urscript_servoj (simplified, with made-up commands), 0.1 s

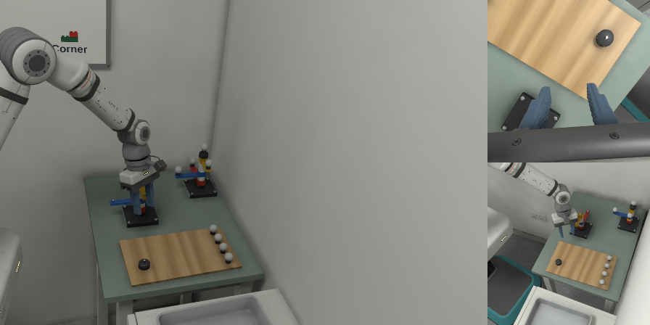R joints -37 26 112 -18 42 -88, 481 262 141, 15 -14 -98, -66 -75 0, 44. Torso joints 492. Camera 438 -899 968, 23 84 -49, 97 -18 14
servoj([-0.6498, 0.4504, 1.9496, -0.3164, 0.7292, -1.5319])
rq_move(153)
set_torso([0.492])

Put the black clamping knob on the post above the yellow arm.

servoj([-0.5027, 0.4455, 2.0395, -0.1481, 0.6156, -2.0494])
